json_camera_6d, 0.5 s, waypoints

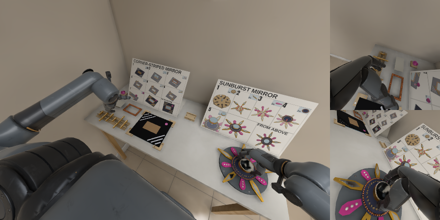R 380 254 530, -1 69 73, -23 -71 67, 51, tips 15 12 124, 27 81 125, 6 79 124, -13 41 57. L -256 -47 646, 32 1 95, 89 -35 -30, 96, tips 17 13 122, 29 -106 123, 6 -107 125, -18 -107 121. Base. Camera 612, 0 -67 -74
{"right": {"position": [0.380, 0.254, 0.530], "rotation": [-0.973, 0.160, -0.165, -0.229, -0.711, 0.665], "gripper": 0.051, "thumb": [0.015, 0.012, 0.124], "index": [0.027, 0.081, 0.125], "middle": [0.006, 0.079, 0.124], "ring": [-0.013, 0.041, 0.057]}, "left": {"position": [-0.256, -0.047, 0.646], "rotation": [-0.327, -0.937, 0.118, 0.889, -0.348, -0.297], "gripper": 0.096, "thumb": [0.017, 0.013, 0.122], "index": [0.029, -0.106, 0.123], "middle": [0.006, -0.107, 0.125], "ring": [-0.018, -0.107, 0.121]}, "base": [0.000, 0.000, 0.000]}

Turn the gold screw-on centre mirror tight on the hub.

{"right": {"position": [0.379, 0.255, 0.533], "rotation": [-0.721, -0.523, 0.454, 0.692, -0.516, 0.505], "gripper": 0.037, "thumb": [0.018, 0.027, 0.122], "index": [0.026, 0.074, 0.124], "middle": [0.006, 0.073, 0.123], "ring": [-0.013, 0.042, 0.057]}, "left": {"position": [-0.256, -0.047, 0.646], "rotation": [-0.327, -0.938, 0.117, 0.890, -0.348, -0.296], "gripper": 0.096, "thumb": [0.017, 0.013, 0.122], "index": [0.029, -0.106, 0.124], "middle": [0.006, -0.107, 0.125], "ring": [-0.018, -0.107, 0.121]}, "base": [0.000, 0.000, 0.000]}
